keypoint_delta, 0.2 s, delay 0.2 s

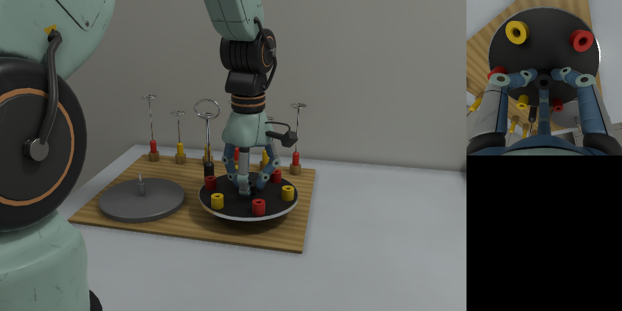R 26 359 729, 1 100 1, -95 1 -32, 25, tips 0 -21 145, 17 11 145, -18 10 145. Base. Camera 423, 0 38 93, 100 1 0

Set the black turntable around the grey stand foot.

R416458501485500495514500504t500519490i475485484m526486483 B500500500
